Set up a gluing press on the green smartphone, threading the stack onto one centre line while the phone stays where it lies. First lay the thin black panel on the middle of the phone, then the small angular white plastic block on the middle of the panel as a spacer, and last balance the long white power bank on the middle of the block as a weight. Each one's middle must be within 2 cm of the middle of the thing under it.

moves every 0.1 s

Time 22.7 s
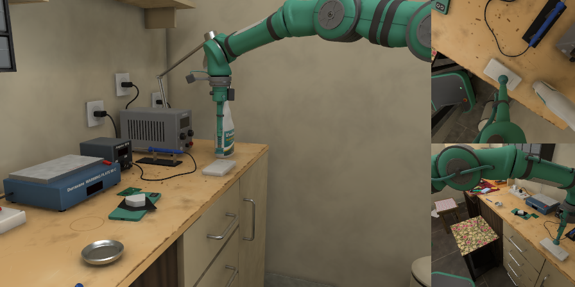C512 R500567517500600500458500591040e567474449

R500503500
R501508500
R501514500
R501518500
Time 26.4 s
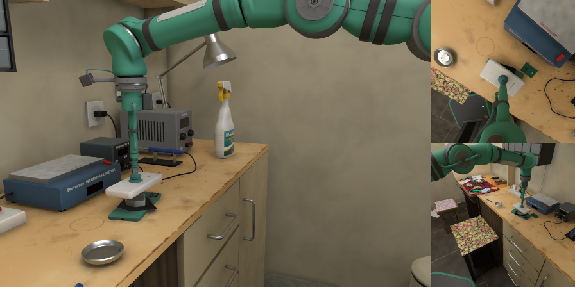C512 R453565442500600500457500591000e543475412

R500499500
hold
hold
hold
R499502500
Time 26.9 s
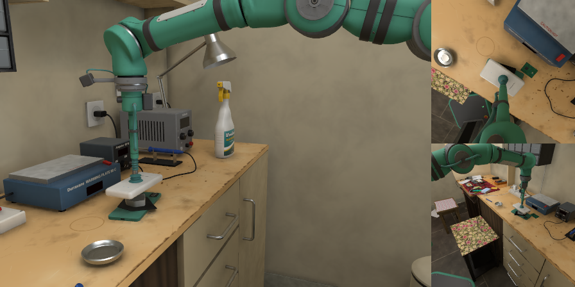C512 R453565442500600500458500591000e543475412

R499506501
R500509501
R500509501
R500508500
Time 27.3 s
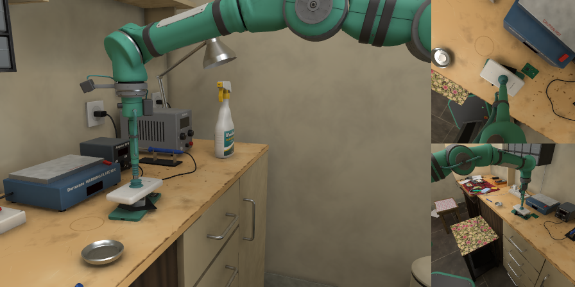C512 R453568443500600500458500591000e543476412

R499507500
R499505500
R500504500500500500530
R500503500
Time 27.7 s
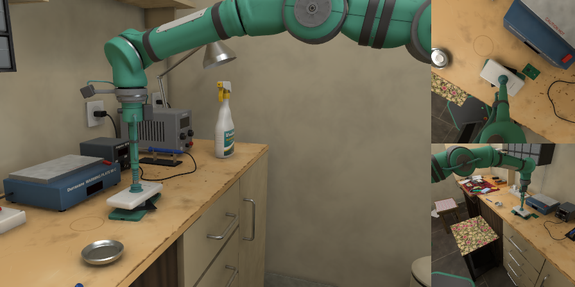C512 R453571443500600500458500591000e542477412

hold
R500502500
hold
hold
